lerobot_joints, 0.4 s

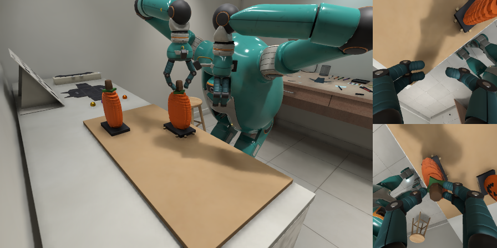R joints 149 41 -91 101 123 -81 111, 399 43 1004, 0 0 -100, 91 -42 0, 30, tips 0 -24 146, 12 24 147, -12 23 147. L joints 133 90 -83 127 -65 91 -70, 394 233 984, 1 0 -100, -71 -71 0, 36, tips 0 28 130, 12 -26 131, -12 -26 131. Torso joints 376. Base. Camera 853 632 1206, -57 -69 -44, -77 63 1
{"right_j1.pos": 149.1, "right_j2.pos": 40.8, "right_j3.pos": -90.6, "right_j4.pos": 100.6, "right_j5.pos": 122.9, "right_j6.pos": -81.1, "right_j7.pos": 111.4, "right_grip.pos": 24, "right_thumb_x.pos": 0.0, "right_thumb_y.pos": -24.0, "right_thumb_z.pos": 145.5, "right_index_x.pos": 11.5, "right_index_y.pos": 23.8, "right_index_z.pos": 147.3, "right_middle_x.pos": -11.5, "right_middle_y.pos": 23.0, "right_middle_z.pos": 146.7, "left_j1.pos": 133.1, "left_j2.pos": 89.9, "left_j3.pos": -82.6, "left_j4.pos": 126.6, "left_j5.pos": -65.1, "left_j6.pos": 91.5, "left_j7.pos": -69.5, "left_grip.pos": 29, "left_thumb_x.pos": 0.0, "left_thumb_y.pos": 27.7, "left_thumb_z.pos": 129.5, "left_index_x.pos": 11.5, "left_index_y.pos": -25.7, "left_index_z.pos": 130.6, "left_middle_x.pos": -11.5, "left_middle_y.pos": -25.7, "left_middle_z.pos": 130.7, "t1.pos": 376.1, "forward.pos": 0.0, "left.pos": 0.0, "turn_left.pos": 0.0}

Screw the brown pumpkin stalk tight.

{"right_j1.pos": 143.4, "right_j2.pos": 40.9, "right_j3.pos": -82.9, "right_j4.pos": 100.9, "right_j5.pos": 118.5, "right_j6.pos": -86.3, "right_j7.pos": 66.3, "right_grip.pos": 26, "right_thumb_x.pos": 0.0, "right_thumb_y.pos": -24.9, "right_thumb_z.pos": 145.5, "right_index_x.pos": 11.5, "right_index_y.pos": 24.5, "right_index_z.pos": 146.2, "right_middle_x.pos": -11.5, "right_middle_y.pos": 24.1, "right_middle_z.pos": 146.7, "left_j1.pos": 133.3, "left_j2.pos": 89.9, "left_j3.pos": -82.4, "left_j4.pos": 126.5, "left_j5.pos": -65.0, "left_j6.pos": 91.6, "left_j7.pos": -69.5, "left_grip.pos": 29, "left_thumb_x.pos": 0.0, "left_thumb_y.pos": 27.6, "left_thumb_z.pos": 129.5, "left_index_x.pos": 11.5, "left_index_y.pos": -25.6, "left_index_z.pos": 130.5, "left_middle_x.pos": -11.5, "left_middle_y.pos": -25.8, "left_middle_z.pos": 130.6, "t1.pos": 375.1, "forward.pos": -0.2, "left.pos": -0.1, "turn_left.pos": 0.0}
